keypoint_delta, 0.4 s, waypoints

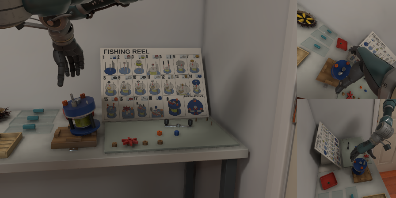R -250 165 842, 2 100 2, -10 -1 100, 96, tips 15 -26 115, 21 120 116, 4 119 118, -12 119 114, -28 115 94. Base. Camera 361, 0 26 97, 100 -1 0

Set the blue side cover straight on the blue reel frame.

R499506496439510537593487495t500506504i500493503m500497501r500494504l500495504 B500500500
